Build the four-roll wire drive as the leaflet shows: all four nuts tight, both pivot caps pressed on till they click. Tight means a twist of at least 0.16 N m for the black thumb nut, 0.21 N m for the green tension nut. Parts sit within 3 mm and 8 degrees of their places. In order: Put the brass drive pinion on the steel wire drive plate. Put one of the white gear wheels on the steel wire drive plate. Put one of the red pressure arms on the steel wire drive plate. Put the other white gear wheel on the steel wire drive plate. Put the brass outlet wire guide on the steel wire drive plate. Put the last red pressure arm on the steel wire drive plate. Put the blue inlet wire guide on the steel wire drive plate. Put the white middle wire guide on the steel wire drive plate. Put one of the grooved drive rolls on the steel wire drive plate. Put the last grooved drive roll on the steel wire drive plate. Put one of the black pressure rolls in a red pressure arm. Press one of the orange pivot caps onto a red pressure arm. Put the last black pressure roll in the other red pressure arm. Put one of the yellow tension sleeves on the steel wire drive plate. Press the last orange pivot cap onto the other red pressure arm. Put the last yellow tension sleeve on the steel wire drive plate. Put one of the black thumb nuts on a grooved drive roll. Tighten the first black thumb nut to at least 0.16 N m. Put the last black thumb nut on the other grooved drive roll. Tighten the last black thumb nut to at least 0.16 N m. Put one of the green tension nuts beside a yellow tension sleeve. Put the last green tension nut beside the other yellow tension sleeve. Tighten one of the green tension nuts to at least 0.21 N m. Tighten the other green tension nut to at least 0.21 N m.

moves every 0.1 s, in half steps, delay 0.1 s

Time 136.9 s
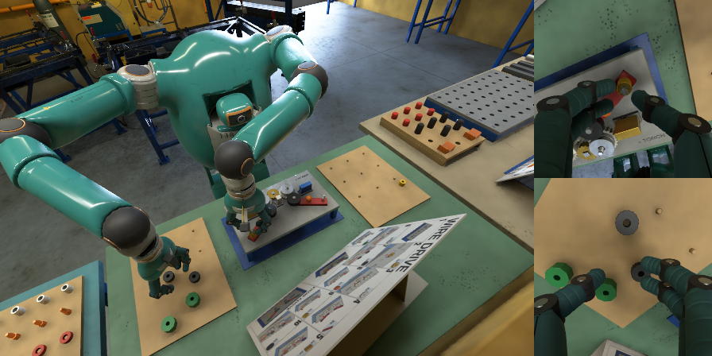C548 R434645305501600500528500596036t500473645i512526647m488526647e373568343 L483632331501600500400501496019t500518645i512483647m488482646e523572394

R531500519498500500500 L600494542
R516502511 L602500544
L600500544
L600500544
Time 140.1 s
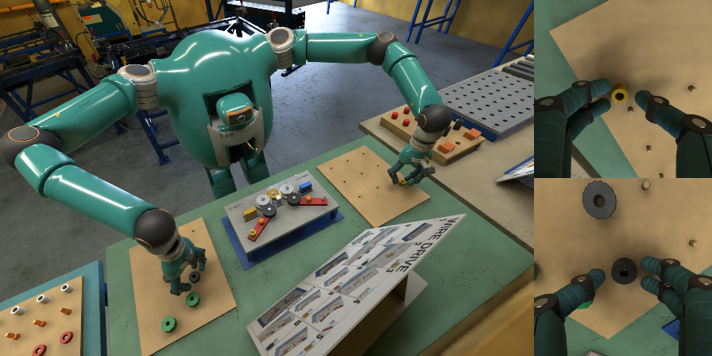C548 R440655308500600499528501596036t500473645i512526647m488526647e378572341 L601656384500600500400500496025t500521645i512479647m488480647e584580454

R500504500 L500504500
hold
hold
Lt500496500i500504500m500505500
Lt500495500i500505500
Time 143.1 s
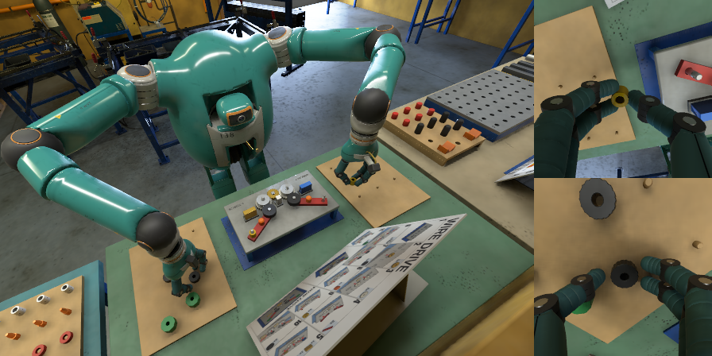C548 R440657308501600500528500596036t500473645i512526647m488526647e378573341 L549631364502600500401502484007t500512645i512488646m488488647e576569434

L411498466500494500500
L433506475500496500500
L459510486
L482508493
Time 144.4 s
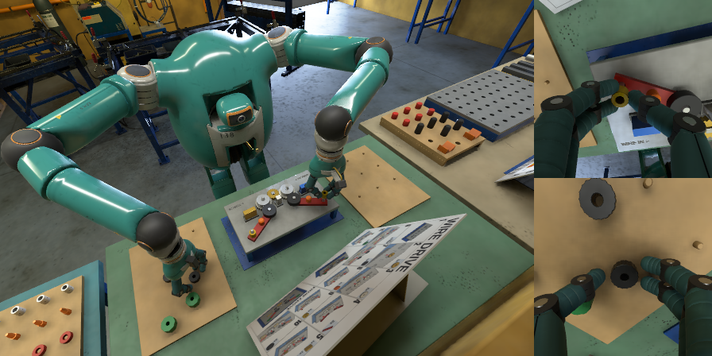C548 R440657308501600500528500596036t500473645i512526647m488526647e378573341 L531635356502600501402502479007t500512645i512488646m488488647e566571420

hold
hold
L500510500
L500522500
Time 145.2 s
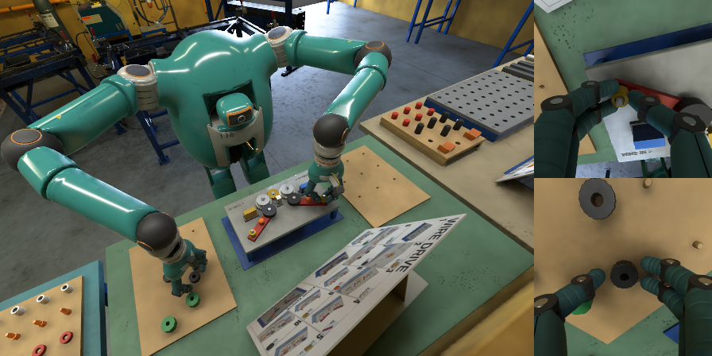C548 R440657308501600500528500596036t500473645i512526647m488526647e378573341 L531640356503600501402503479007t500512645i512488646m488488647e566574419

hold
hold
Rt500505500i500495500m500495500 L500500500502500500500t500495498i500504499m500505498
Lt500501500i500501500m500501500
Rt500505500i500495500m500495500 Lt500502500i500499500m500498500
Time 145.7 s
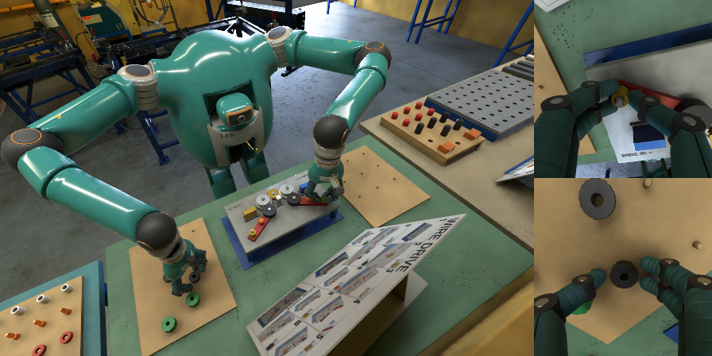C548 R440657308501600500528500596032t500475645i512524647m488524647e378573341 L531640356503600502402503479008t500513645i512488647m488488647e566574419

Rt500505500i500495500m500495500 L500496500t500503500i500497500m500497500
Rt500505500i500495500m500495500 L500476500t500503500i500496500m500496500
Rt500505500i500495500m500495500 L502454502500494500500t500503500i500496500m500496500
Rt500501500i500499500m500499500 L514450511498468500500
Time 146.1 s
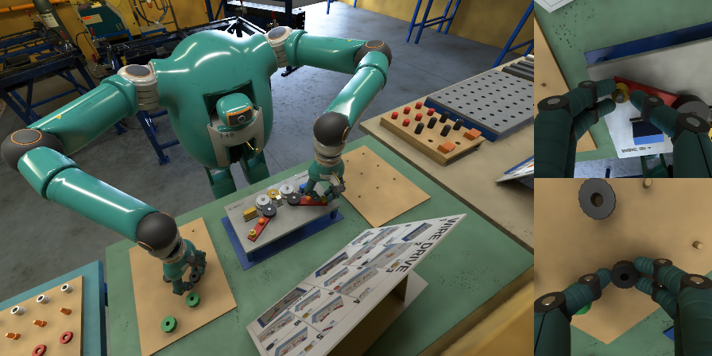C548 R440657308500600500528500596022t500480646i512519647m488519647e378573341 L531636356503600502402503479015t500516645i512484647m488484647e566573419

Rt500511496i500492497m500492497 L527460523498438500500t500502500e519468531
Rt500521490i500484493m500484493 L537476531498420500500
Rt500528485i500478490m500478490 L539488532498412498500
Rm500479491 L539496534498410500500
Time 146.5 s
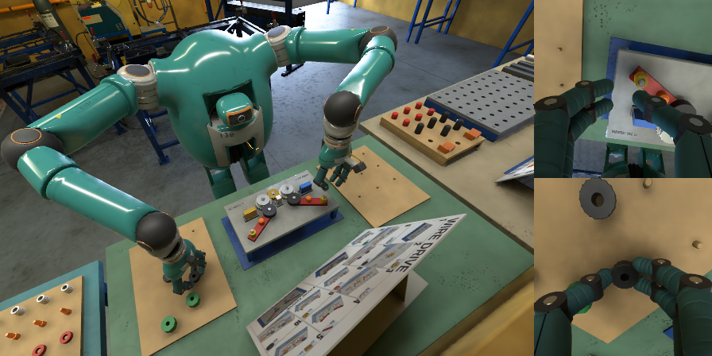C548 R440657308501600500528500596018t500483645i512517646m488517646e378573341 L537629361502600501423502437019t500519645i512482647m488482647e569567425

Rm500478491 L539494532498410500500
Rt500526487i500478491 L539494532498410500500
L539496534498410500500
L539496534498410500500
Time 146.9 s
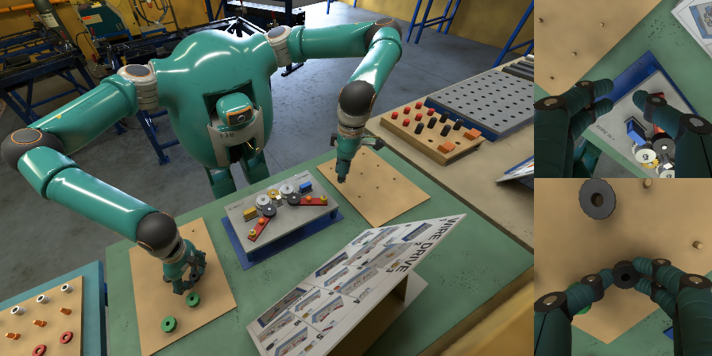C548 R440657308501600500528500596017t500483644i512517646m488517646e378573341 L545628369501600500479501402019t500519645i512482647m488482647e575565434

L541496534500410500500e516484541
L541496532500410500500
L539494532498408500500
L539494534498408500500
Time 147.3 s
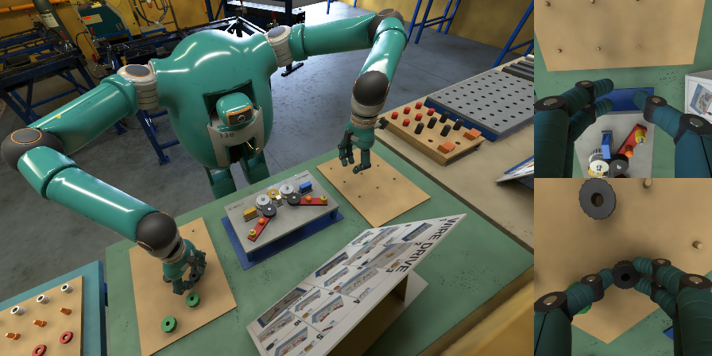C548 R440657308501600500528500596017t500483644i512517646m488517646e378573341 L554627376501600500545500411019t500519645i512482647m488482647e579563444

L539494532500410500500
L539496532500410500500
L539496532500410500500
L539494534500410500500e506486542
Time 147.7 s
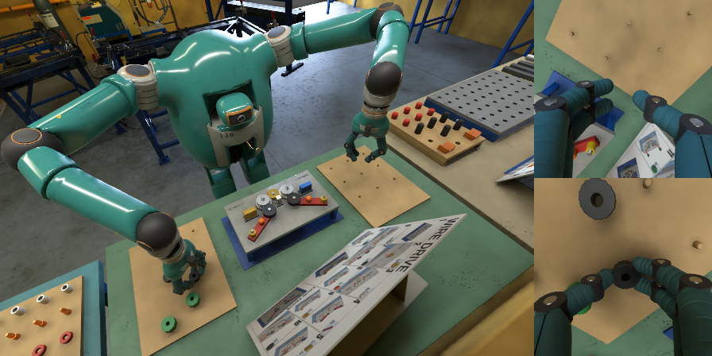C548 R440657308501600500528500596017t500483644i512517646m488517646e378573341 L562626383501600500591499459019t500519645i512482647m488482647e582561453

L539494534500410500500
L539494532498412500500
L537496533500414500500
L529496525500432500500
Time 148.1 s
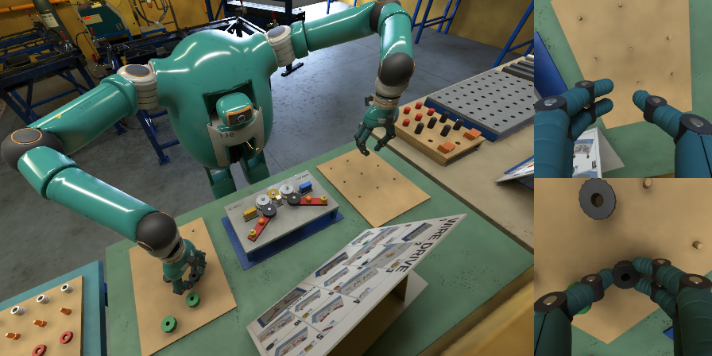C548 R440657308501600500528500596017t500483644i512517646m488517646e378573341 L571625391500600499597500524019t500519645i512482647m488482647e583559462

L521498517500454500500
L510500508500476500500
L504500502
hold
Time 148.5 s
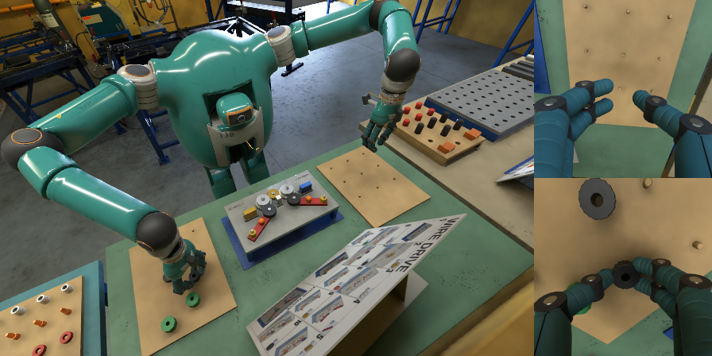C548 R440657308501600500528500596017t500483644i512517646m488517646e378573341 L574624394500600500585500552019t500519645i512482647m488482647e583559467

hold
R500478500
R502452502500498500500
R515430513500486500500
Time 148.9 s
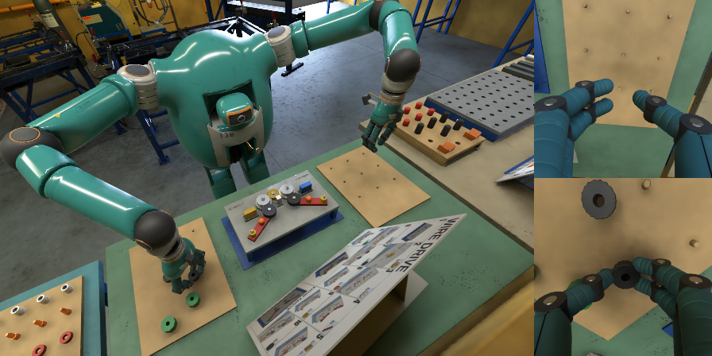C548 R440655308501600500528500596017t500483644i512517646m488517646e378572341 L575624394500600500586500552019t500519645i512482647m488482647e584559467

R529422527500474500500e506460504
R550428544500458500500
R564442555500444500500
R571454563500438500500
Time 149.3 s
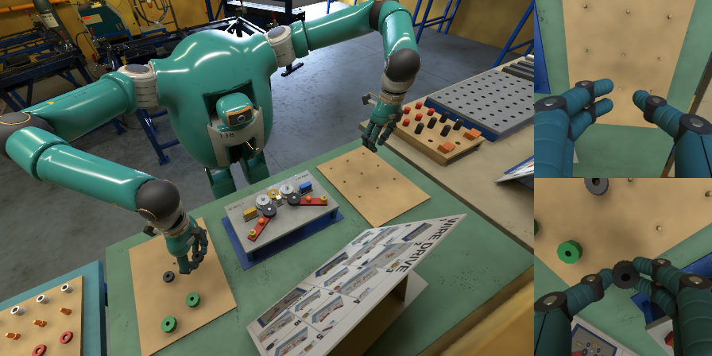C548 R446640314501600499510501600017t500483644i512517646m488517646e379565342 L574624394500600500586500552019t500519645i512482647m488482647e584559467

R573460565500438500500
R575470569500438500500e558484494
R577478571502438500500e566488493
R579488569502438500500e570496495
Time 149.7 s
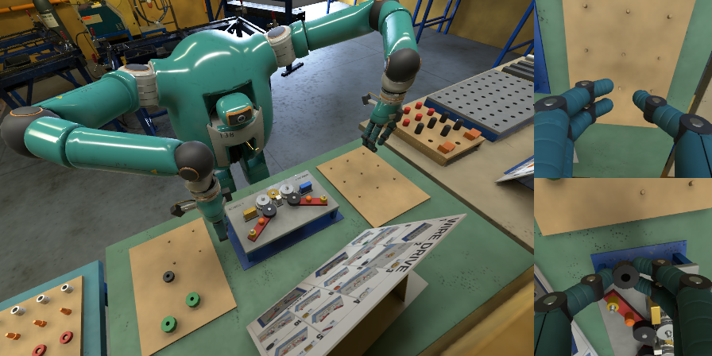C548 R464630330501600499458501591017t500483644i512517646m488517646e389561340 L574624394500600500586500552019t500519645i512482647m488482647e584559467

R579496571502438500500e576502495 L500500500
R579498571500440498500e578502501
R579502573500440498500
R579498571500440498500t500525488
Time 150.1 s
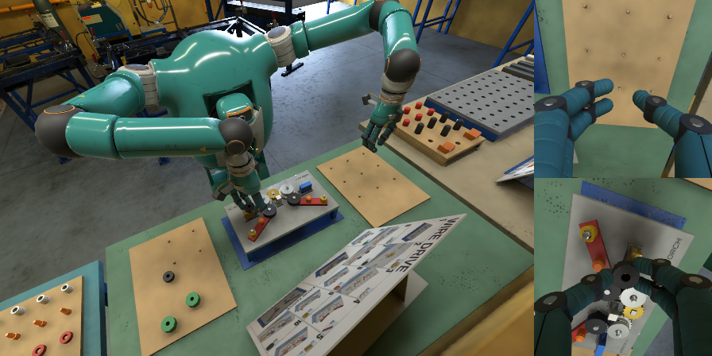C548 R479630343501600500426500567017t500483644i512517646m488517646e405561339 L574625394500600500586500552019t500519645i512482647m488482647e584559467

R579502571500438500500
R579500569500440500500e589504520
R573500565500444500500e581502525
R554508548500458500500e559508520
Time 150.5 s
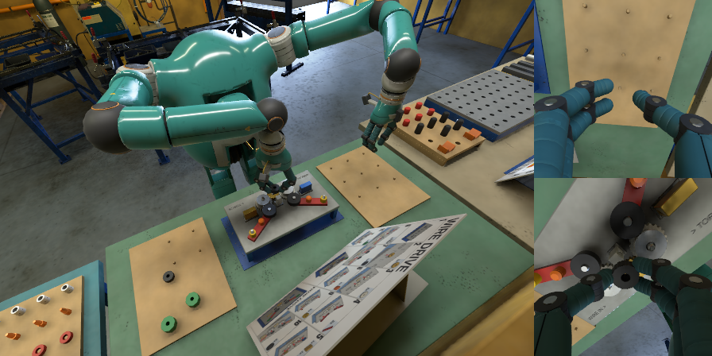C548 R499629360500600500402500522017t500483644i512517646m488517646e424563343 L575624394500600500586500552019t500519645i512482647m488482647e584559467

R533514529500476498500
R514510511502490498500
hold
hold
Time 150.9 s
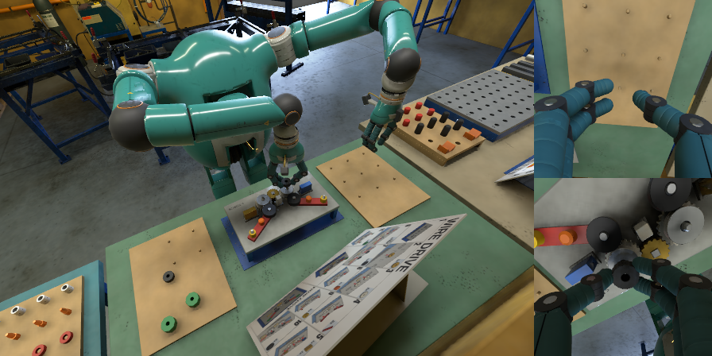C548 R505631366501600501400501505017t500483644i512517646m488517646e433565346 L574624394500600500586500552019t500519645i512482647m488482647e584559467

R498502502500500500500
hold
R502506500
R504512498
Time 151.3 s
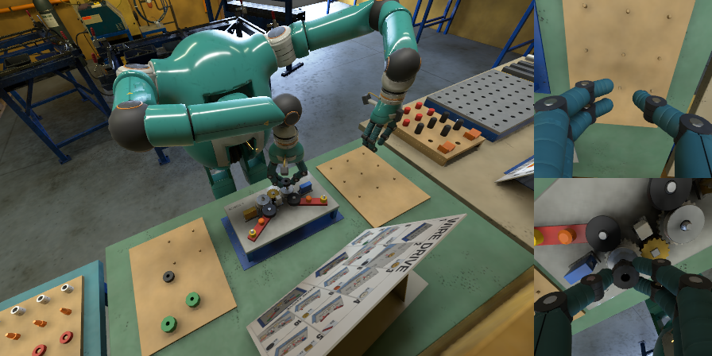C548 R505632366501600501400501505017t500483644i512517646m488517646e433565346 L574624394500600500586500552019t500519645i512482647m488482647e584559467

R502514498
R500512500
R500508500
hold
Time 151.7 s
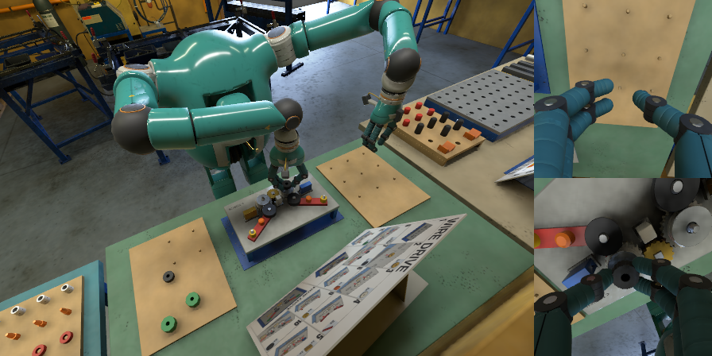C548 R505634366501600501400501505017t500483645i512517646m488517646e434566345 L574624394500600500586500552019t500519645i512482647m488482647e584559467

hold
hold
R500502500498508500500
R500502500498546500500
R498502498500590500500e498488502
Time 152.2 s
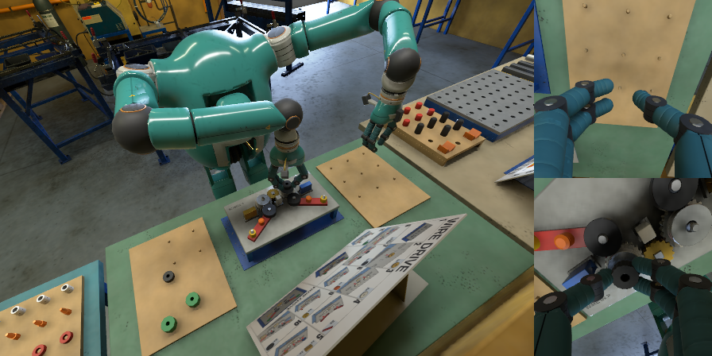C548 R505634366500600500401500512017t500483645i512517646m488517646e434566346 L574624394500600500586500552019t500519645i512482647m488482647e584559467

R498502498500610500500
R498502498498616500500
R498502498498614500500e500484502
R498502498500616500500
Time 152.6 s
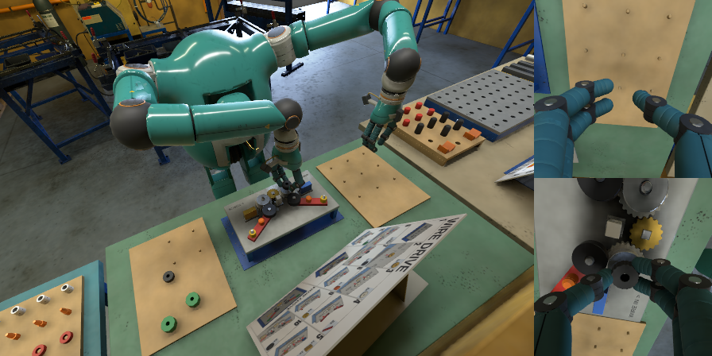C548 R505634365501600500440501580017t500483645i512517646m488517646e434564346 L575624394500600500586500552019t500519645i512482647m488482647e583559467

R498502500500616500500e500482504
R498502500498614500500
R496502500498614500500
R498502500500616500500e502482506
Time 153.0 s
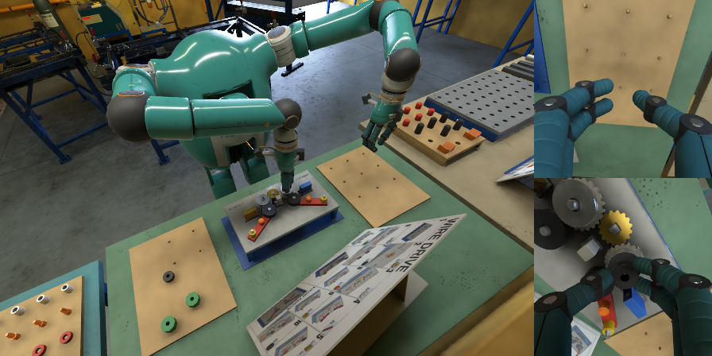C548 R505634365500600499520501598017t500483645i512517646m488517646e434560347 L574624394500600500586500552019t500519645i512482647m488482647e584559467

R498502500500614500500
R498502500500614500500
R498502502500616502500e506480510
R498502502498616502500
